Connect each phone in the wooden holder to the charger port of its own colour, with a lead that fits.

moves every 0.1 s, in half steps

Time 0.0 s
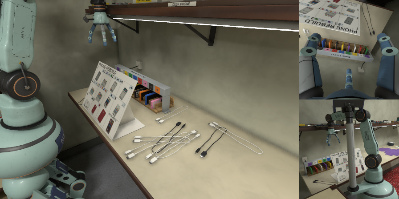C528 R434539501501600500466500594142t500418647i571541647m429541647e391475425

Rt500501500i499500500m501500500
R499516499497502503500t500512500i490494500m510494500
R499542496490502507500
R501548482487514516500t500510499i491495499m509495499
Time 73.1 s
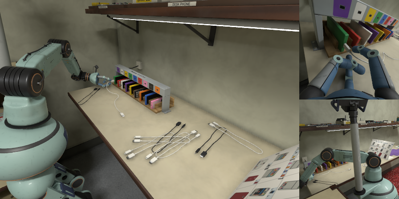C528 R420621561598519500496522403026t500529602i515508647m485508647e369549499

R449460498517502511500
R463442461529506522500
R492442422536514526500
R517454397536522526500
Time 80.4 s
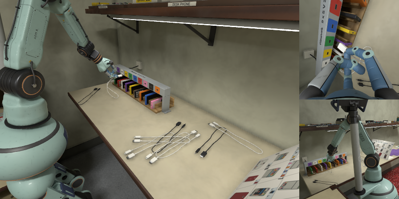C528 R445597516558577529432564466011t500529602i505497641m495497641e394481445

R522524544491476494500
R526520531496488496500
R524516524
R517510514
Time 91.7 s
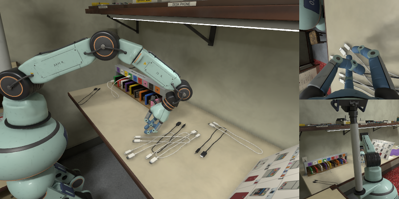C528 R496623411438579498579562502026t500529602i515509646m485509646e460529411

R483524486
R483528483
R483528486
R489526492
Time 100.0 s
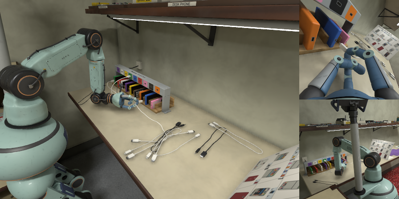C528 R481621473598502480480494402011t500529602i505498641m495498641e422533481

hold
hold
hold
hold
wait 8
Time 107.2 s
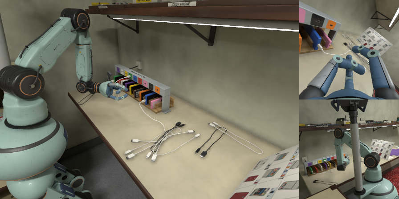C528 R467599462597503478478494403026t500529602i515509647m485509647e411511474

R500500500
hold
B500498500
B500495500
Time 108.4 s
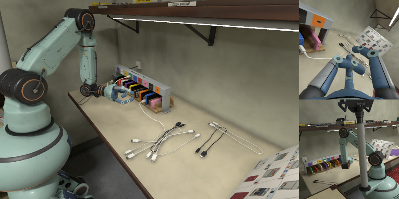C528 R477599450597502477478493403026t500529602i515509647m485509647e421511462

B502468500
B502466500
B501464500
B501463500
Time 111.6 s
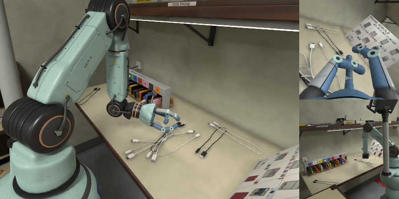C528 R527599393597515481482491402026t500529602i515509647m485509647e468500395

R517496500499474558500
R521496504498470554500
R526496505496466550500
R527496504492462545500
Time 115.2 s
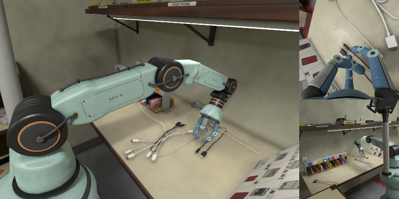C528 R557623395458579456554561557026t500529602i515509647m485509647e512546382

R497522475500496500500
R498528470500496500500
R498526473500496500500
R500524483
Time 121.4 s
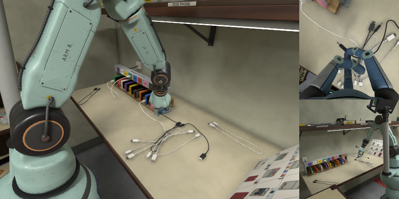C528 R510609424506592538555529422011t500529602i505498643m494498642e467482365

R422510566508564500500
R424514569510562498500
R427518569508564497500
R434520567510564496500
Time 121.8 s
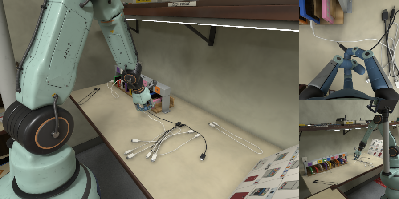C528 R495612438526589537514534407011t500529602i505498643m494498642e459482374

R444522563510564493500
R457524558511564491500
R465528553511562489500
R481528545513558487500
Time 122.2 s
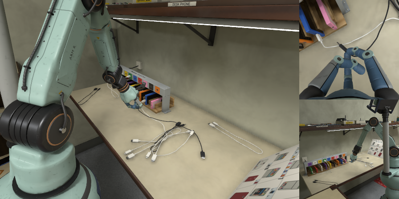C528 R485617450547584526473542414011t500529602i505498643m494498642e452489390

R492524537511554489500
R500520528510544490500
R507516521508532491500
R513514518506520494500
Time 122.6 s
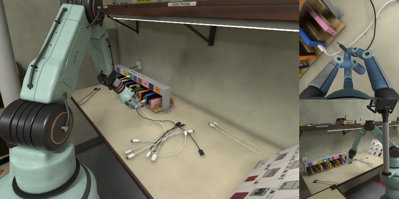C528 R485622457560578514450551430011t500529602i505498643m494498642e448498402

R517512517504510499500
R513508510503504500500
R506504506
hold
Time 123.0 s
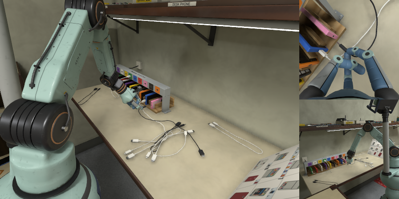C528 R487623459561578513447553434011t500529602i505498643m494498642e449501404

R500500500
hold
hold
hold
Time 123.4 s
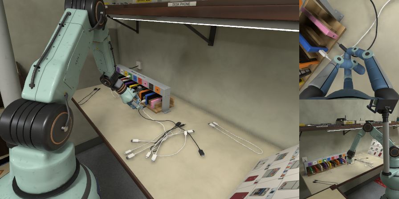C528 R488624459562578513447553434011t500529602i505498643m494498642e449501404

R506498503
R511498503500502497500
R514498503
R513496504500502500500
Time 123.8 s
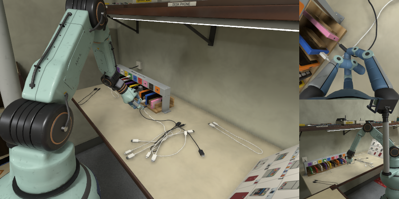C528 R490623459563577512447554434011t500529602i505498643m494498642e449502405

R514496505500502500500
R514498505
R509502506
R504504504
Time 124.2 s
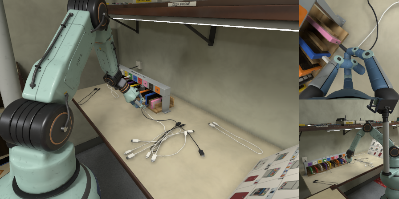C528 R492623461563577512446553435011t500529602i505498643m494498642e450502405

R503506503
R501506504
R503504506
R503504503
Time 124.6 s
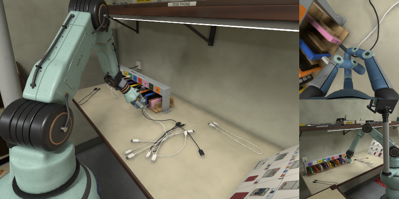C528 R493624461563577512446554435011t500529602i505498643m494498642e451503406

R501504501
R501504501
R503502503
R504498504
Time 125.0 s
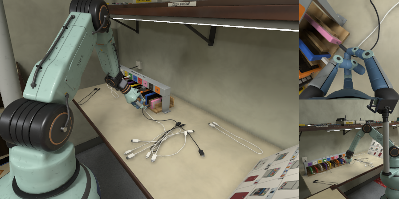C528 R493625462563577512446554435011t500529602i505498643m494498642e451504406

R504496504
R504496504
R506498506
R507498504
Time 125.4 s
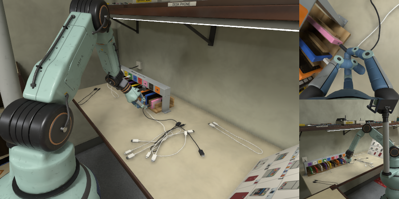C528 R494624462563577512446553435010t500529602i505498643m494498643e451504406

hold
R503500503
hold
hold
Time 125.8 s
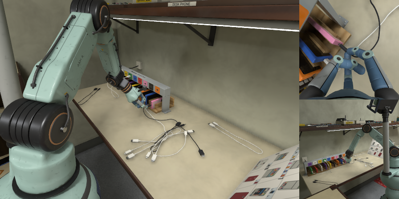C528 R494624463563577512446553435010t500529602i505498643m494498643e452504406

R504500504
R506500506
R507500507
R510500510
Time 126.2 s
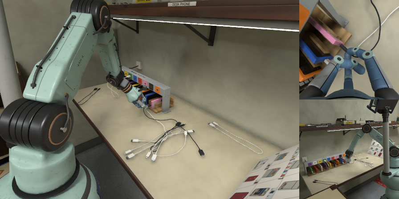C528 R495624463563577512446553435010t500529602i505499643m494499643e452504406

R511500511
R514500511
R514500511
R514500511
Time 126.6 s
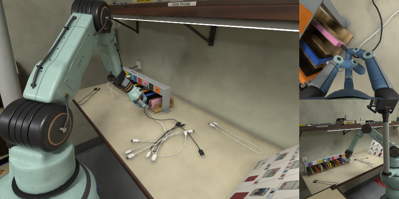C528 R496624465563577511446553435010t500529602i505502643m495501643e452505407

R510502507
R506504503
R504506501
R501504499i487494492
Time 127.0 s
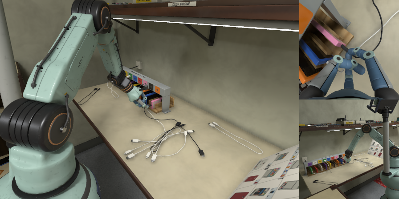C528 R496624464563577512446553435010t500529602i505501643m495501643e452505407

hold
hold
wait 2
Ri508508503m492508503
Ri509508503m491508503
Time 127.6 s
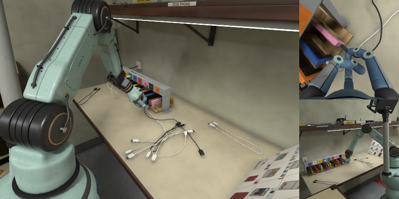C528 R496624464563577512446554435011t500529602i506501643m494501643e452505407

Ri510508504m491508504
Ri509508503
Ri504503501
Ri501500500
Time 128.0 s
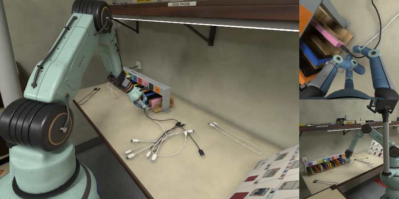C528 R496624464563577512446554435027t500529602i517510647m486508647e453505407

Ri498499499
Ri498499500
hold
hold
R489474503
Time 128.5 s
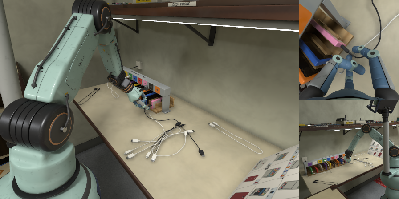C528 R496624464563577512446554435026t500529602i515509647m486508647e453505407

R482448504501498501500
R490428493509486508500
R512424476516474515500
R553432460520470522500
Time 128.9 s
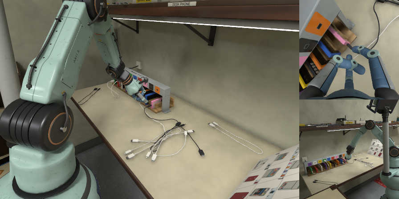C528 R495610463557579522450555433026t500529602i515509647m486509647e452493395

R589450449521472524500
R608468446520478520500
R614480449517482517500
R617486455514486514500
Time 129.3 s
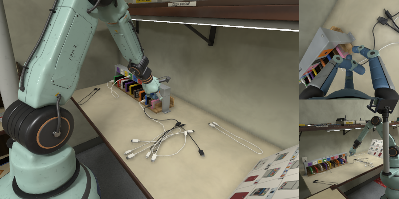C528 R516603453538582542453557432026t500529602i515509647m486509647e463485377

R620490455514488511500
R620496458514486508500
R621498459513484507500
R621504459511484506500
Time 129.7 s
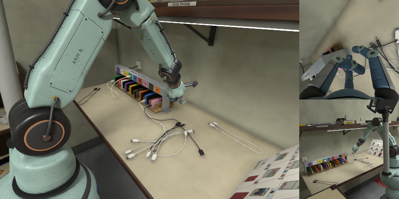C528 R541602444527580554456560433026t500529602i515509647m486509647e477489371

R618508459513482504500
R617512460513478501500
R617514463511474500500
R618520465511468497500
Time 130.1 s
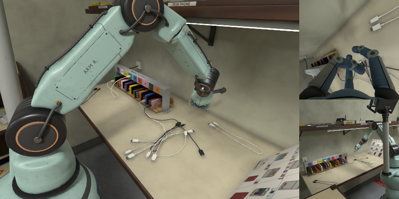C528 R563604436517576563464564432026t500529602i515509647m486509647e495502367

R614526466510464496500
R603532469508462494500
R587534474507462490500
R568536482504462487500
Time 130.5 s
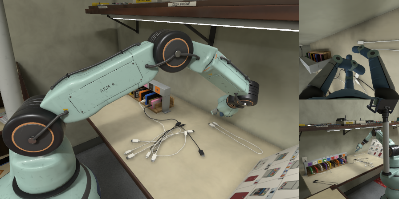C528 R588611428499572570488569429026t500529602i515509647m486509647e514527363

R551536491503464486500
R532534495501470487500
R518530498501478490500
R509528503501486493500
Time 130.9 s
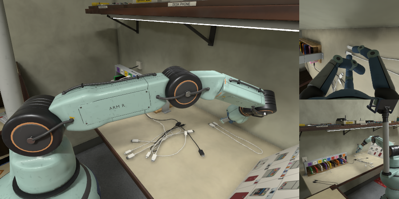C528 R595619427488572568510569429026t500529602i515509647m486509647e522551361

R503526506
R500518506
R500506503500500500500
hold
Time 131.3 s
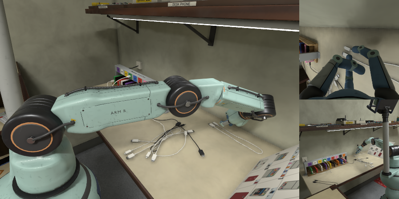C528 R596623427487572568513570429026t500529602i515509647m486509647e522556362

hold
hold
R494514506
R489526511500498500500
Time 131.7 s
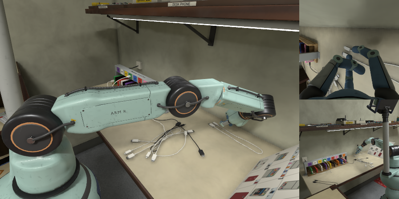C528 R595624428487572568513570429026t500529602i515509647m486509647e522556362

R486532511
R487528510
R493520507
R497514503
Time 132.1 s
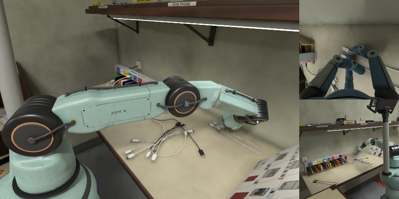C528 R593629430487572568514570429026t500529602i515509647m486509647e522557363

hold
R499502501
R496500507
R493502510
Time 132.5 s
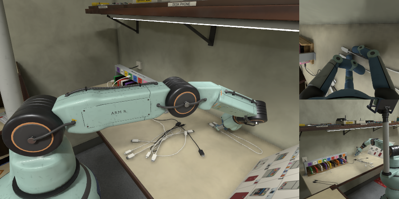C528 R592630431487572568514570429026t500529602i515509647m486509647e522557364

R494508509
R499514504
R500514503i501501500m499501500
R499514501i502504501m498504501
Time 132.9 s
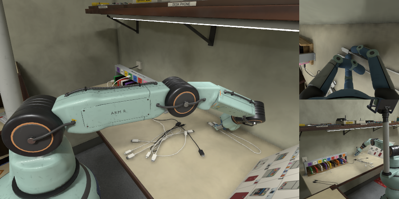C528 R592631431487572568514570430023t500529602i514506646m486505646e522558364

Ri503507502m498508502
Ri504511503m497511503
R499510504500498500500i505514504m496515503
Ri506517505m495518504
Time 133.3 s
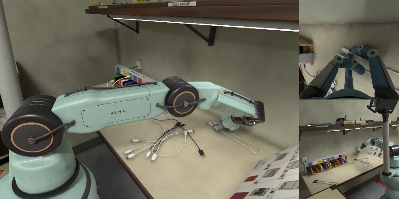C528 R592631432487572569514570430024t500529602i514507645m486507646e522558364

R499514501
Ri490494498m509495499
Ri480487489m521487488
Ri481489489m520489488
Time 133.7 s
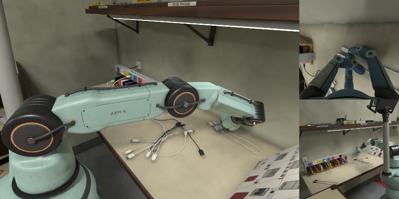C528 R591632431487572568514570430013t500529602i506503644m493502644e522559364

Ri487493491m514493490
Ri487496492m514496491
hold
hold
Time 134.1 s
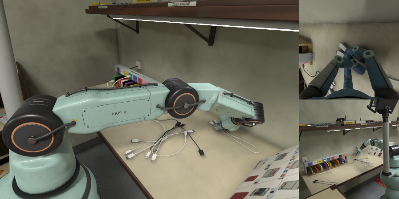C528 R591633432486572568515570430011t500529602i506497642m494497641e522559364

hold
hold
hold
hold
